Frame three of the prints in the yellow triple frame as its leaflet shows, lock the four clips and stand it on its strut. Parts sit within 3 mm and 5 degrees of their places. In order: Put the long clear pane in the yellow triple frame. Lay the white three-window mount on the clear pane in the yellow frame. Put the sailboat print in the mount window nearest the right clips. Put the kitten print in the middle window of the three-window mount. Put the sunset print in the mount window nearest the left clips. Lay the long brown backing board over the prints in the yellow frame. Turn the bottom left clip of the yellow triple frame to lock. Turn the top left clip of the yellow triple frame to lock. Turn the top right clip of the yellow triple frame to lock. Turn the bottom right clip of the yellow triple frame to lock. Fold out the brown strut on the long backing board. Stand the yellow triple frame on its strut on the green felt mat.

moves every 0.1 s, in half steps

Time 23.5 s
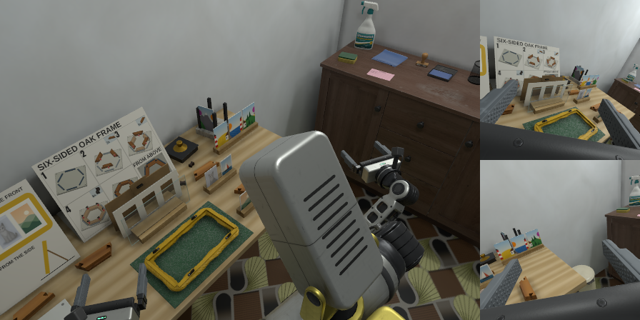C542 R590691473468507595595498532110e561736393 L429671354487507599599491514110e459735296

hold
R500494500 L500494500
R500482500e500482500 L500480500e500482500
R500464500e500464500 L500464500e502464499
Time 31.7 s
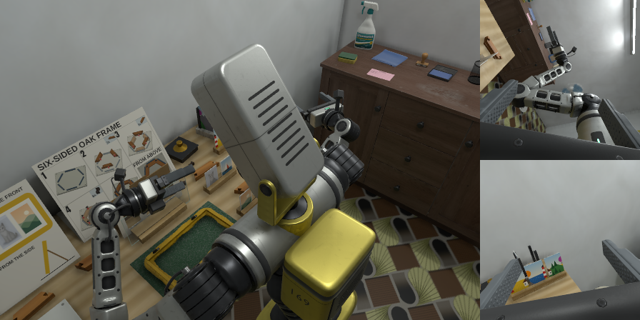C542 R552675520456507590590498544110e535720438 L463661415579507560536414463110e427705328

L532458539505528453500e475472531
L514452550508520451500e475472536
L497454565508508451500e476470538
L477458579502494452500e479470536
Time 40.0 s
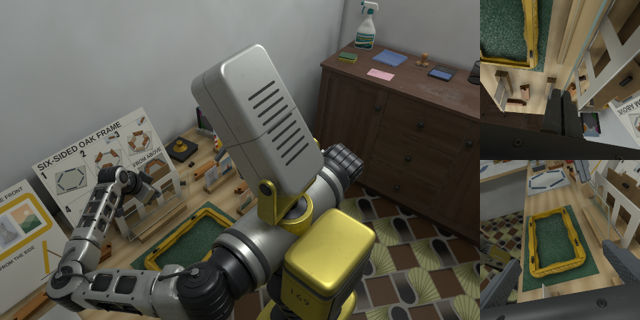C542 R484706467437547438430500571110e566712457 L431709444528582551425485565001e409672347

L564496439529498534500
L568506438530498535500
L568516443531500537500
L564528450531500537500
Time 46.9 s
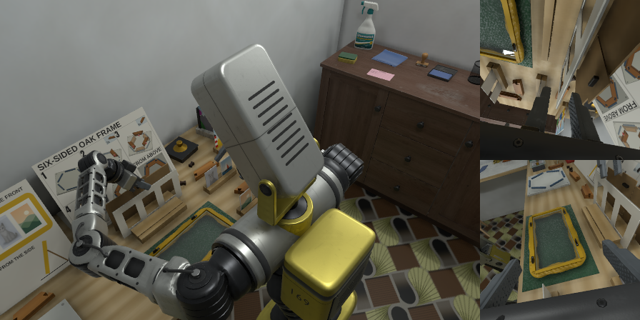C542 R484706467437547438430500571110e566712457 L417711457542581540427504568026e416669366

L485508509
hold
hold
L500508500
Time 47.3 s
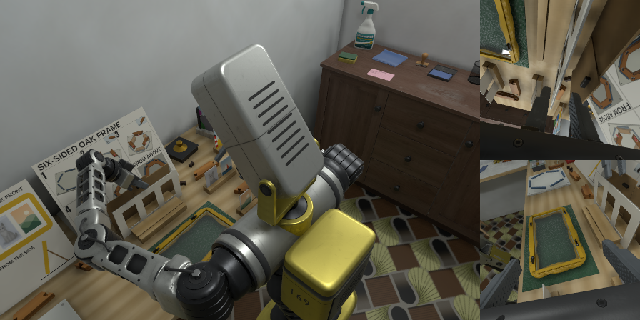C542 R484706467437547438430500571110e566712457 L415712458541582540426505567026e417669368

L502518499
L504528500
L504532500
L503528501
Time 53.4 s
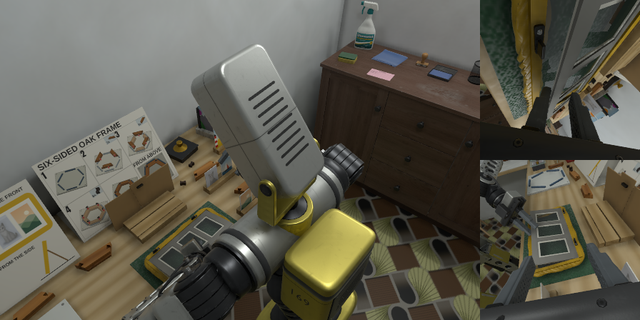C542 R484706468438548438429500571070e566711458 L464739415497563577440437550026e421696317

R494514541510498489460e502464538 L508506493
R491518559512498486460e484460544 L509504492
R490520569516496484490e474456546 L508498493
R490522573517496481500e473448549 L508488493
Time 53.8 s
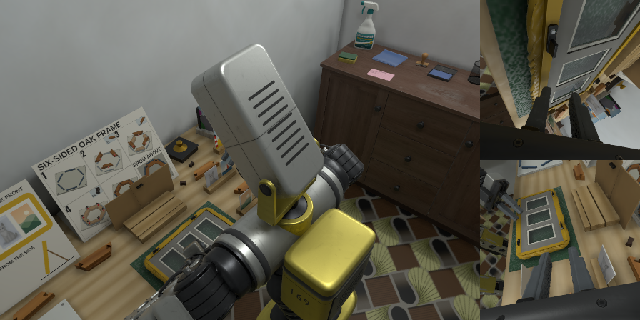C542 R482711482446561442427501569024e563703467 L466740414498564577440438550026e421696316

R490522578517498481500e468448544 L506484494
R490522578518498483500 L505484497
R489524576518496483500 L502482499
R489524572516496484500 L500480500
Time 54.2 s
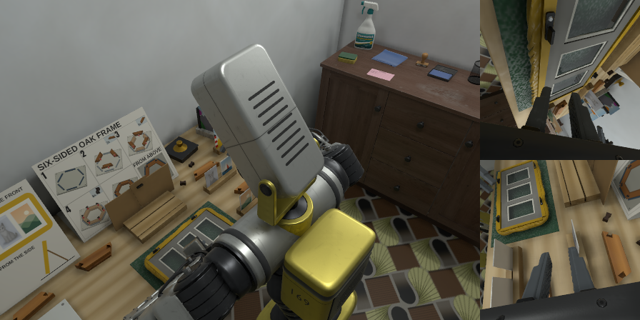C542 R480716499457574448426503567024e554692475 L467736413498564577440438550026e421696316

R492528556514498485500 L498476501
R494532541510500489500 L500472500
R495528524506500494500 L500474500
R499522510 L500480500
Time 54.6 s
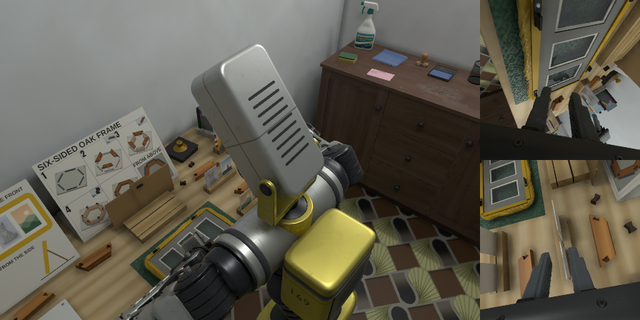C542 R479722506463579452425505566024e546687478 L467730413498564577440438550026e419694317

R499512503 L500490500
hold
hold
R499508498 L500500500
R502518499
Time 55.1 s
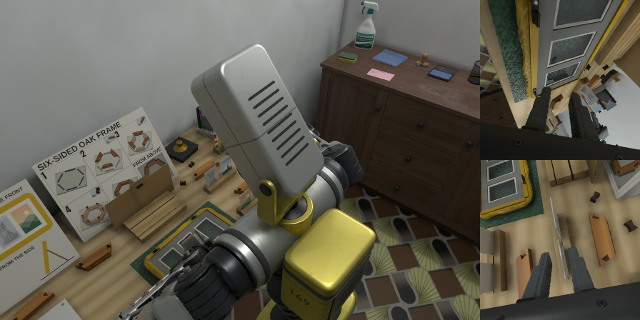C542 R479723506462580452426505567024e546687478 L467729413498564577440438550026e419694318

R502530499
R501536497
R501532497
R500522500502500499476
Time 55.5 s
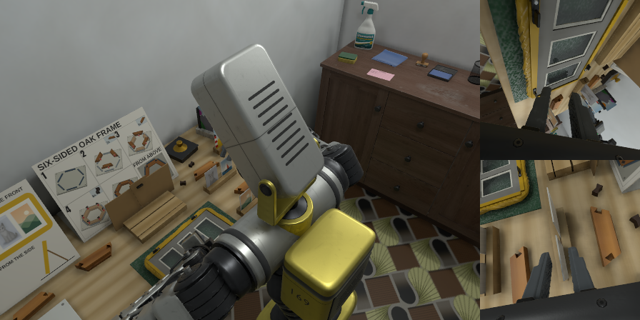C542 R480730506462579452426505567024e546689476 L467729413498564577440438550026e419694318

R500512500
hold
hold
R500502500 L498500501500500500540
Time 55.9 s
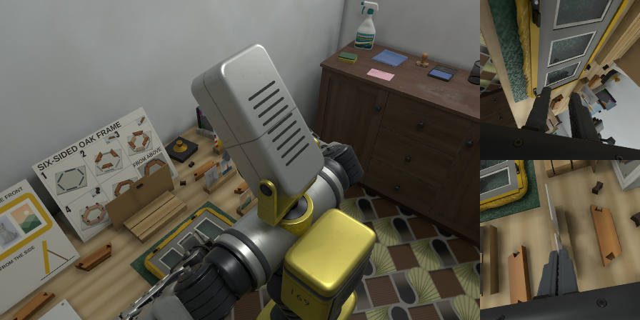C542 R480731506463580453426505567001e546689476 L467729413498564577440438550026e419694318

R500492500500500500500 L499496503503504505540
R500478500499498503500 L499494505510510513540
R502452496497492507500 L501488509517520525515
R506434490496486512500 L500484512523528535500
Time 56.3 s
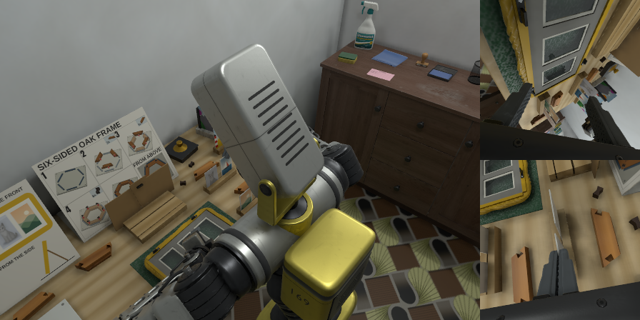C542 R480727506462579451424504565001e546688477 L467728414498559581450429550074e419693316

R509424480492476518500e509480511 L499482514528532539500e494484482
R513428471488468523500e511476514 L500482512529534541500
R509440457486464527500e513482511 L501480513530534543500
R505456441484462528500e515492505 L503480512530534543500
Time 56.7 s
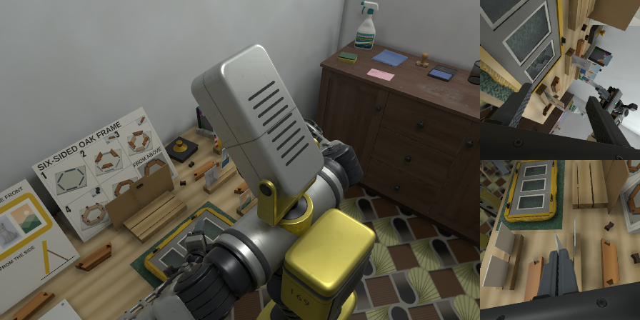C542 R482713501462570440414496550001e549684479 L467724417504542591482411542074e418690312

R501472427484460528500e516500500 L504482511530534543500
R498484418485460530500e515508498 L503482512530534543500
R494494413485460530500e512510497 L503480512530534543500
R494498413484462528500e508506498 L503480510529534541500
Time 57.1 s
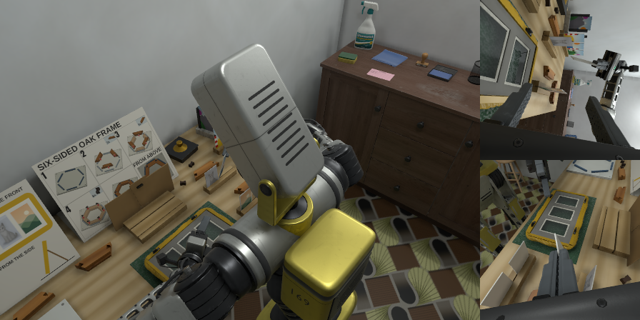C542 R481707482470553421405477521001e552685479 L468720420519522596525405517074e418689309

R496500430487470522500e500508496 L504486507523528531500
R498500450491478517500e496512493 L503490505516520523500
R499500459492482514500 L504492502514516520500
R497500460492482514500 L502492503514514520500e503506498
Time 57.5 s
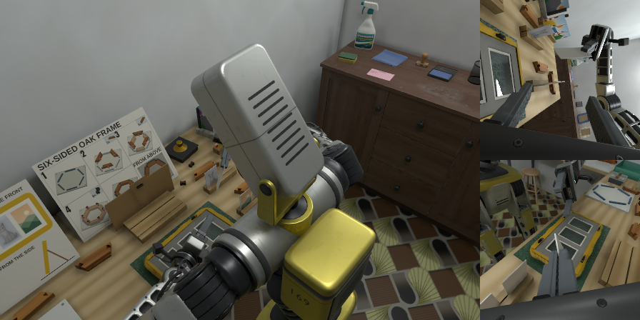C542 R481707470479543412407465505001e552688478 L469717421532513594545411497074e422692305

R496500454492480514500e492506498 L500494504515516521500e473472525
R498502445490476518500e491504496 L502488508520520525500
R499500440489472521500 L504488507522524529500
R497500429488468523500e478516487 L506486506523528535500
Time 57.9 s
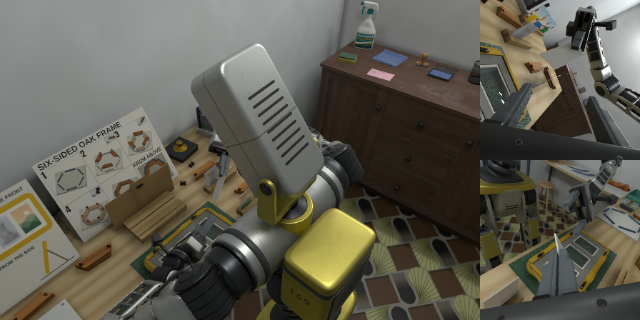C542 R480707458490535407413452491001e549690476 L469715422544507590559422478074e415684313

R495500421488464526500e474514488 L505486504526532540500
R497500420486464527500e469518483 L505486504528534539500
R498500427488466526500e469516483 L505488504527532537500
R500500442489474521500e473506490 L505490504521526532500
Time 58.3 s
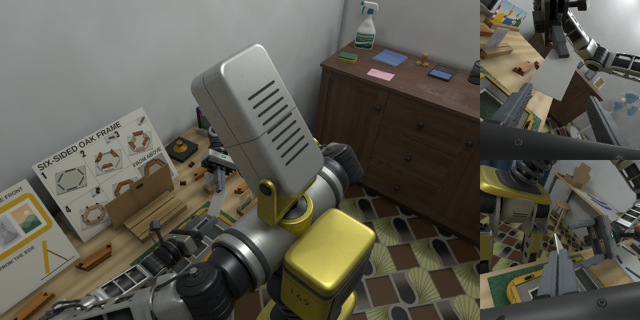C542 R479707441509526404428435476001e543693473 L470712423562506578569449449074e408673324

R499502459492482514500e481500495 L502494503515518521500
R498502478495490508500 L502496503507508512500
R500500493499496503500 L503500501503502505500
hold
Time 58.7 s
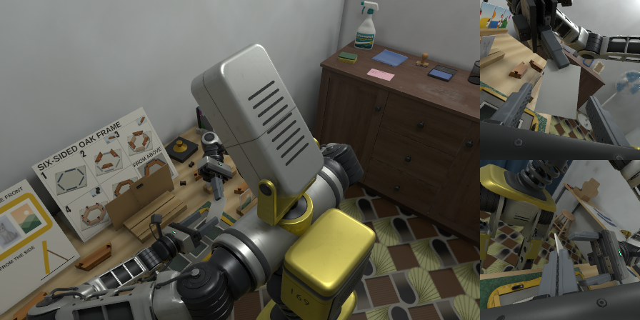C542 R479707435517523404436429472001e540694472 L471712423568507573570461440074e407670327

L500500500
hold
L502500503
L507500508
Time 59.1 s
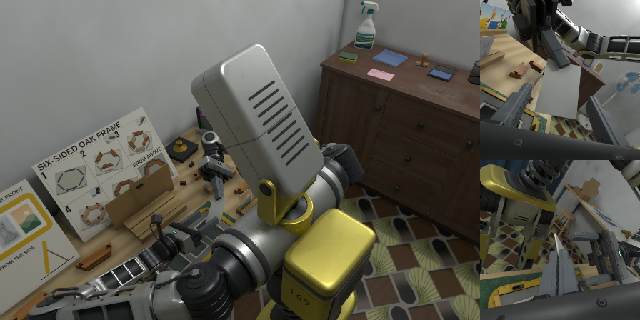C542 R479707435517523404436429472001e540694472 L471712424568507573570461440074e407670327

L514500515
L519502521500502500500
L518502519
L514500515497500499483
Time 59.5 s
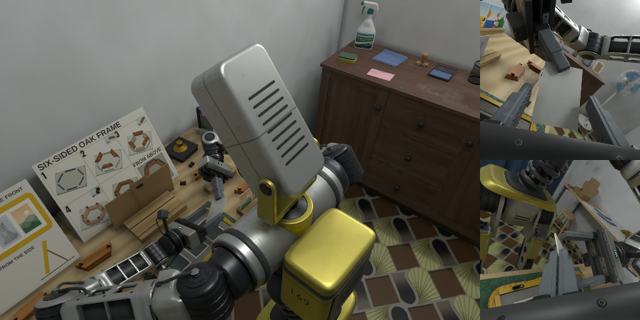C542 R479707436516523404435429472001e540694472 L475712428568507573569461439071e408672332

L508500509
R499500498500500500523 L504500502500500500500
hold
L501500502500500500496
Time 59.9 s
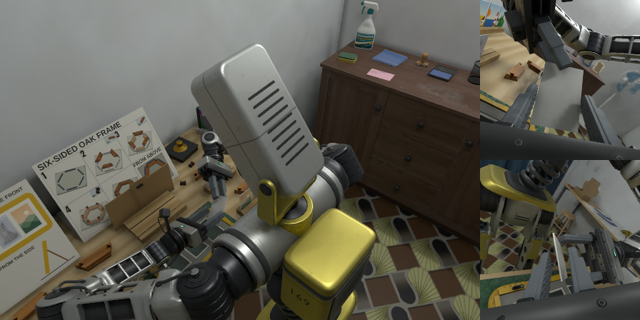C542 R479707435517523404435429472024e540694472 L476712428568507573569460439059e408673333

hold
hold
R502496508
R506488518
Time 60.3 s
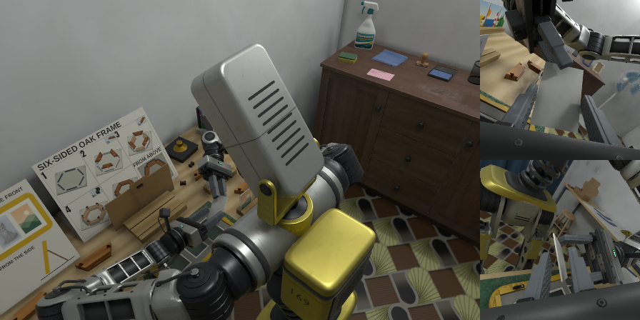C542 R479707436517523404435429472024e540693473 L476712428568507573569460439059e408673333

R506488518 Le498490508
Le494476517
Le493466527
Le494462534
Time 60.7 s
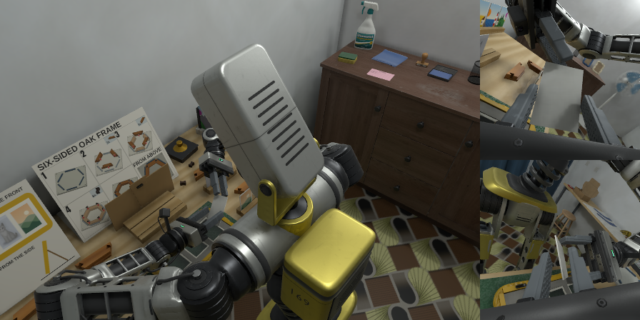C542 R480706438517523404435429472024e541693473 L475712428568507573569460439059e407668336

Le497464534
Le499462538
R501494513502506496500 L501502502498496501500
R501488537506514490500 L499508505492488502500
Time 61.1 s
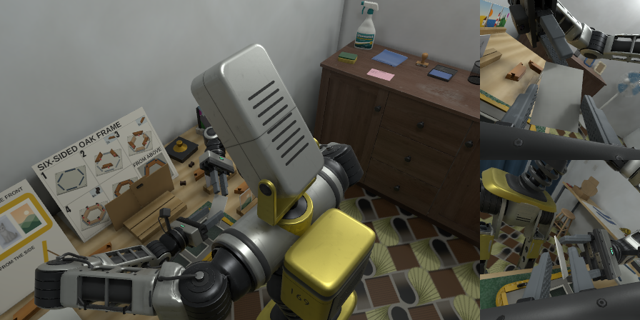C542 R480705440514524404433431473024e541692474 L475712429566509574571460442059e407662343

R499490545506518487500 L499512505490484503500
R494498534506518487500 L499512505490484503500
R493504523506516487500 L497512507489482504500
R493506523506516487500 L498512504489482504500
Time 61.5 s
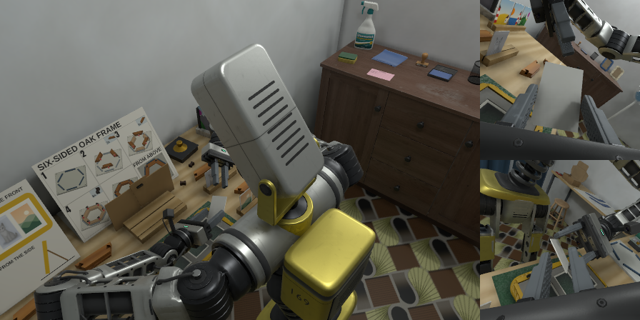C542 R479704447504528404423439479024e544689476 L475715430556517581579458455059e407668336

R493506523506516487500 L498512504490484506500e509538472
R492506521507516489500 L500510504490484503500
R491508524506518487500 L501512506489482504500
R490510527508520486500 L500516504487478505500
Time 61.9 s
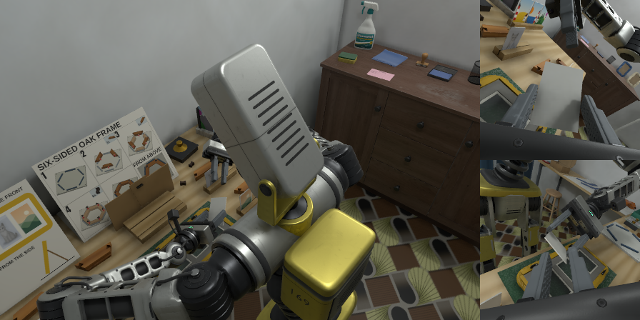C542 R477706452496532405417447486024e547688477 L475717431546524585584457467059e408672335

R490510527508520486500 L494520506484476507500
R490508527507520484500 L494520506484476507500
R485512537510528478500 L496524509480468510500
R480518552516538472500 L494532510472456512500
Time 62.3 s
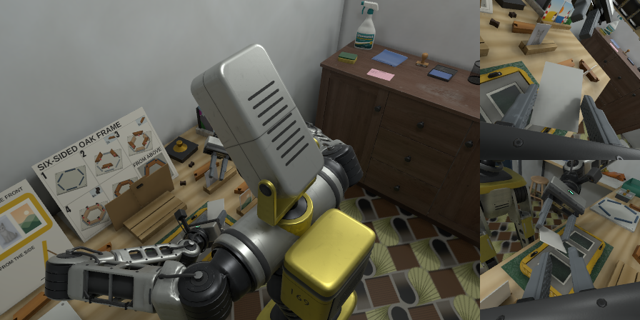C542 R474708460482541410408462501024e549686479 L474722433522540589592460495059e408664349

R480522561517544469500 L493536509468450512500
R480522563517546466500 L492538507466448513500
R480522563516548465500 L493538504466448513500
R481520565517546466500 L495536503466448513500
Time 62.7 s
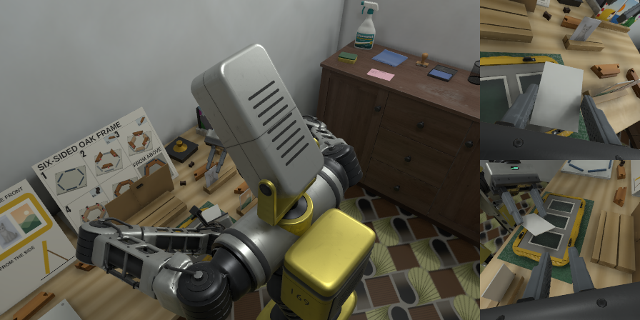C542 R470713474466558426406484531024e552681481 L473730434485561578589474538059e417666369

R483522566519546465500 L495534503468448512500
R482520564519546465500 L497532502468448512500
R484524559517542469500 L499532498472454512500e562530556
R487528552514538473500 L501532497476464510500e556518548
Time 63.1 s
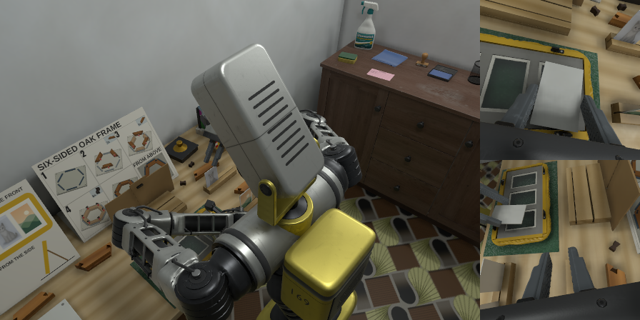C542 R467718487462575446419501558024e551677482 L472738434455573552571494570059e431673384

R492530537511528479500e490488503 L500528500485476506500
R494526522507514489500e494490501 L500520500492486502500
R497516511504506495500e496498500 L499512498
hold
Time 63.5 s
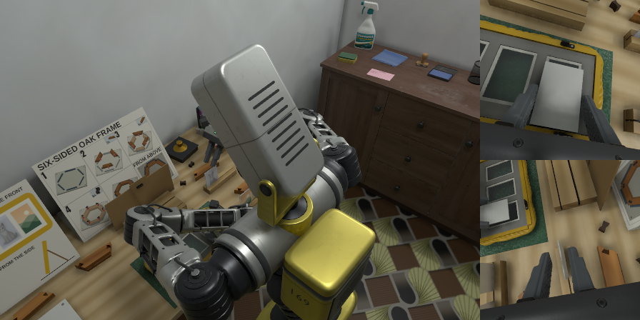C542 R466723492463580453426504567024e549676483 L472741434449574543564500577059e436675387

hold
L496502505497500499500
L492504507495500499500
L487506510491500496500
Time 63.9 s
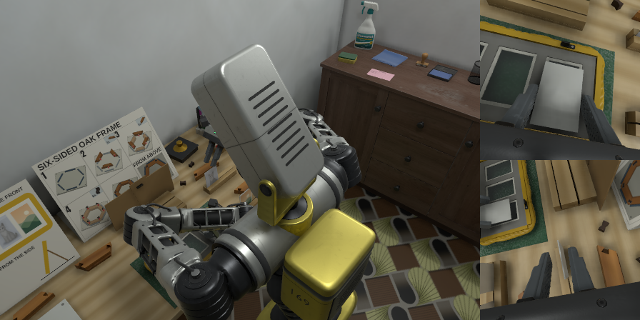C542 R466723492463580453426504567024e550676483 L471742435450576541564502577059e436675387

R500502500 L484508512488500496500
R502508499 L487508513491498496500
R502518499 L494506510
R502530499 L497504507503500498500
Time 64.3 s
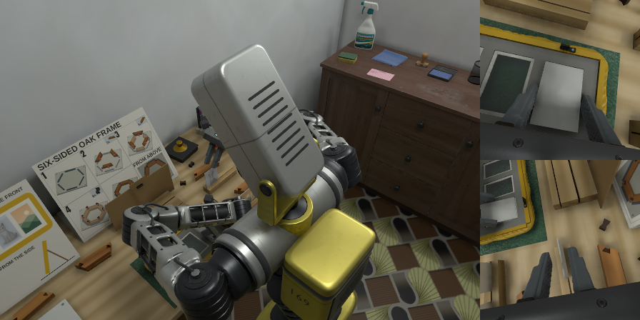C542 R466725492463580453426504567024e550676483 L469743438451579536564504577059e435675387

R501536497 L498504501506502499500
R501532497 L497504499506500499500
R501522497500500500476 L499502498505500497514
R500512500 L500502500503500498513
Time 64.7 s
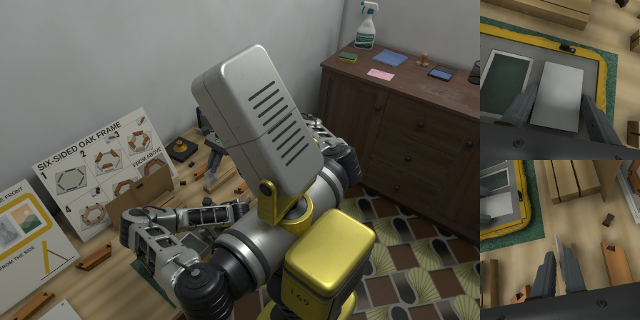C542 R466731491463580453426504567001e549679482 L468744438453578540564500577073e434675386

hold
hold
R500500500 L498498501
R500490500 L500492500
R500474500499498503500 L500482500502504499500
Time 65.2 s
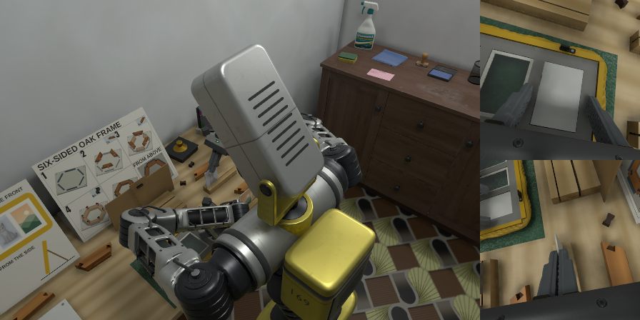C542 R466731491463580453426505567001e549679482 L468744438452578540564499577072e434675385

R502446496495490508500 L499474498508512498505
R507426489494482513500 L498468497514520496500
R512414477490472522500 L500466493519528493500
R517420466486464527500 L502466492525536492497
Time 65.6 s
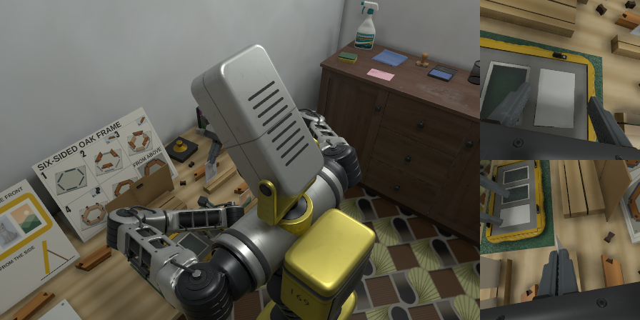C542 R468716489461574445418499557001e551676483 L468737437462575554574490566077e427670381

R515440451483458531500 L502468492529542490500
R514464438483456534500e505508497 L503468489531544489500
R514484429483454534500 L503468486532546488500
R515494424482456532500 L503468486532546488500
